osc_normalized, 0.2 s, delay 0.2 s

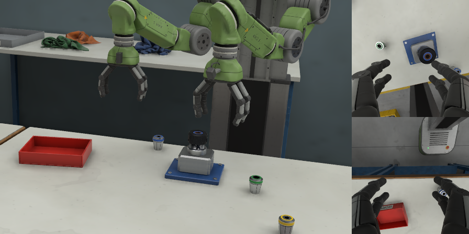R 309 -372 136, -1 0 -100, 0 100 0, 101, tips 18 -59 147, 18 58 147, -18 58 147, -18 -58 147. L 529 -47 167, 0 1 -100, -30 -95 0, 88, tips 18 52 146, 18 -51 147, -18 -51 147, -18 51 147. Base. Camera 1787 73 544, -94 -18 -30, -20 98 5

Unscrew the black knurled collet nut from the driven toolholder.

[0.158, 0.011, 0.039, 0.000, 0.000, 0.000, -0.19, 0.000, 0.036, 0.001, 0.000, -0.040, 0.000, 0.000, -0.040, 0.000, 0.000, 0.040, 0.000, 0.005, -0.072, 0.006, 0.004, -0.012, -0.199, 0.02, 0.000, -0.035, 0.000, 0.000, 0.021, 0.000, 0.000, 0.021, 0.000, 0.000, -0.021, 0.000, 0.000, 0.000, 0.000]
